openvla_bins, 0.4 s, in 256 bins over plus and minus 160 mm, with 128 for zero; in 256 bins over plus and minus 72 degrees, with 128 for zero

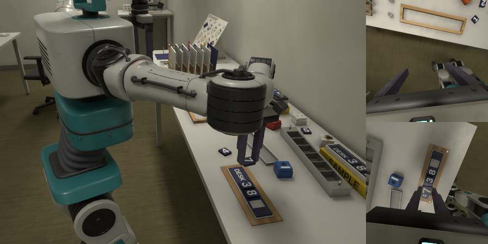R 185 103 841, -1 88 47, -94 15 -31, 35. L -169 -280 1238, 0 89 46, 51 40 -76, 128. Base. Camera 568, 0 -89 -46

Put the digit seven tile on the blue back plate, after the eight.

137 182 82 128 140 134 1 128 128 128 128 128 128 255 128 128 128
